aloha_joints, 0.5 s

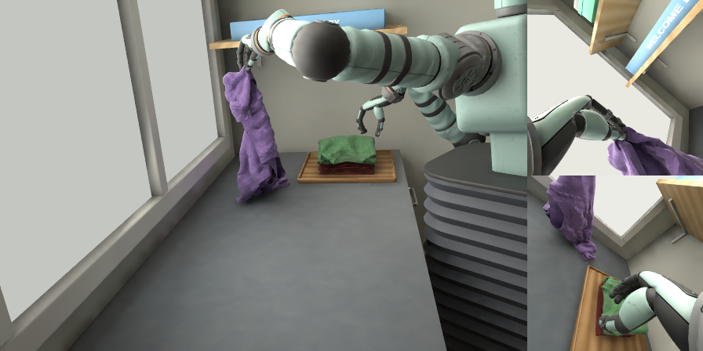R joints 34 -2 -40 124 48 -151 100, 400 11 946, 9 1 -100, 99 9 9, 32, tips 12 18 105, 18 62 105, 4 61 105. L joints 35 100 -17 121 59 -39 69, 540 332 1171, 60 -10 -79, -78 14 -61, 0, tips 13 -33 106, 19 -43 106, 4 -43 107. Torso joints 250. Base. Camera -382 1107 1290, 72 -62 -32, -67 -73 -9
[0.614, 1.751, -0.289, 2.118, 1.023, -0.680, 1.207, 0.00, 0.013, -0.033, 0.106, 0.019, -0.043, 0.106, 0.004, -0.043, 0.107, 0.600, -0.040, -0.695, 2.170, 0.832, -2.633, 1.741, 0.39, 0.012, 0.018, 0.105, 0.018, 0.062, 0.105, 0.004, 0.061, 0.105, 0.250, 0.000, 0.000, 0.000]

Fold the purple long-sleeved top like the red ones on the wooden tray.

[0.616, 1.750, -0.288, 2.120, 1.023, -0.683, 1.209, 0.00, 0.016, -0.066, 0.091, 0.015, -0.023, 0.096, 0.004, -0.031, 0.100, 0.598, -0.038, -0.694, 2.172, 0.833, -2.632, 1.740, 0.39, 0.012, 0.018, 0.105, 0.018, 0.062, 0.105, 0.004, 0.061, 0.105, 0.250, -0.039, 0.010, 0.249]
